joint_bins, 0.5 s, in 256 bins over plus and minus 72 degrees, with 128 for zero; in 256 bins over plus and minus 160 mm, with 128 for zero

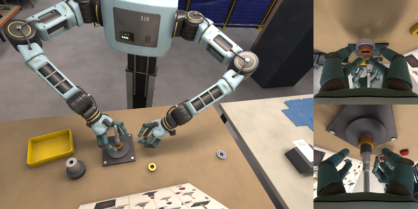R joints 81 34 -113 95 -85 25 68, 484 3 930, 16 62 -77, -97 26 1, 71, tips 18 -43 131, 19 43 131, -19 43 131, -19 -43 131. L joints 74 56 -110 106 -81 25 50, 441 108 906, 17 -63 -76, 97 26 0, 36, tips 19 26 131, 19 -27 131, -19 -15 129, -19 15 129. Torso joints 801. Base. Camera 814 144 1544, -69 0 -73, -12 99 11

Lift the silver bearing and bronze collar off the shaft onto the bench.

127 126 129 126 128 128 128 161 128 128 128 128 128 128 128 128 128 128 128 128 123 125 129 122 131 126 121 50 128 129 129 128 126 128 128 126 128 128 130 128 128 128 128 128
